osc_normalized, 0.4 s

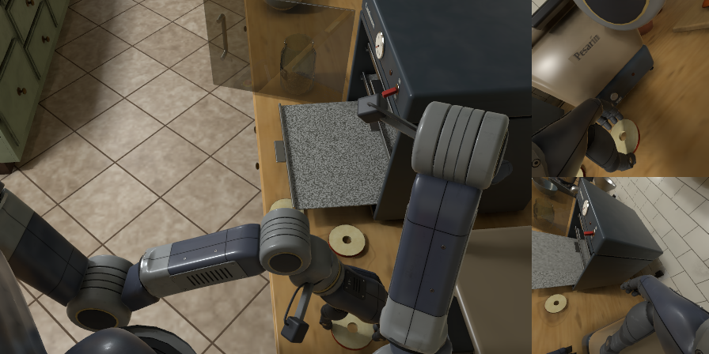R 525 -274 281, 0 0 -100, 100 0 0, 96, tips 15 -12 123, 21 106 124, 4 106 125, -13 107 122, -28 104 102. L 396 -258 49, 1 -1 -100, -50 86 -1, 63, tips 15 -7 124, 21 -84 125, 4 -85 126, -12 -79 122, -28 -81 109. Camera 83 -352 807, 47 41 -78, 65 -76 -1

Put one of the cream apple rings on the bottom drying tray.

[0.000, 0.000, 0.000, 0.000, 0.000, 0.000, -1.00, 0.000, 0.000, 0.000, 0.000, 0.000, 0.000, 0.000, 0.000, 0.000, 0.000, 0.000, 0.000, 0.000, 0.000, 0.000, 0.371, 0.346, 0.149, 0.003, 0.000, 0.035, 0.00, 0.000, 0.000, 0.000, 0.000, 0.000, 0.000, 0.000, 0.000, 0.000, 0.000, 0.000, 0.000, 0.000, 0.000, 0.000]
